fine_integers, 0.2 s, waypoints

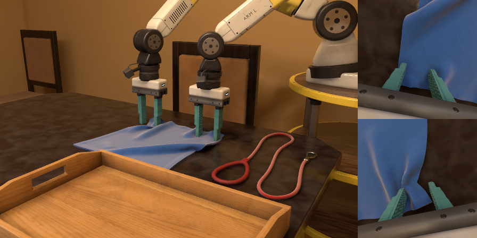R 458 -617 16, 1 0 -100, 0 -100 0, 51. L 457 -398 16, 0 0 -100, 0 -100 0, 49. Camera 1298 70 363, -79 -54 -30, -56 83 0
45793,-61719,1634,-31411,41,-94,5066,45735,-39783,1566,31379,-35,76,4938

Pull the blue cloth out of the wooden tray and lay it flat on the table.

45746,-62616,1413,-31415,72,-63,5021,45834,-38778,1468,31359,-73,139,5004
